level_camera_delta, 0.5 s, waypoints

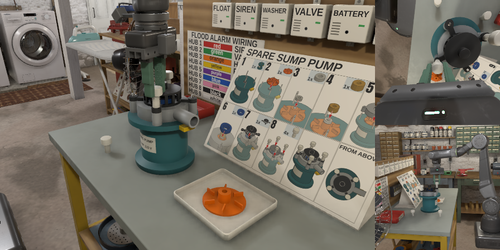R -70 182 597, 0 100 1, 50 0 86, 28. Base. Camera 396, 0 41 91, 100 1 0

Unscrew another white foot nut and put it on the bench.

R500500500500419500515 B500500500
